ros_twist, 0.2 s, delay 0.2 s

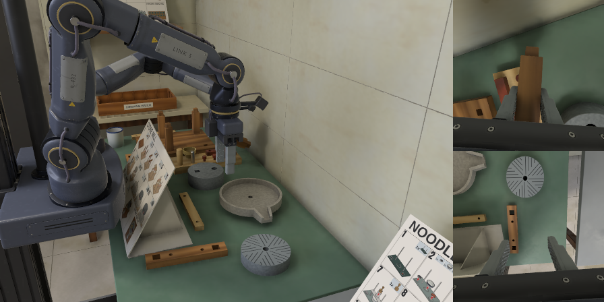R 401 -328 325, 0 0 -100, 0 -100 0, 58. L 648 251 129, 21 22 -95, -33 -90 -28, 31. Base. Camera 119 -1108 726, 31 86 -41, 94 -34 1

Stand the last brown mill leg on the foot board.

right_twist: {linear: {x: 0.000, y: 0.000, z: 0.000}, angular: {x: 0.00, y: 0.00, z: 0.00}}
right_gripper: {position: 0.058}
left_twist: {linear: {x: -0.032, y: 0.105, z: 0.033}, angular: {x: 0.40, y: 0.45, z: -0.41}}
left_gripper: {position: 0.000}
cmd_vel: {linear: {x: 0.000, y: 0.000}, angular: {z: 0.00}}
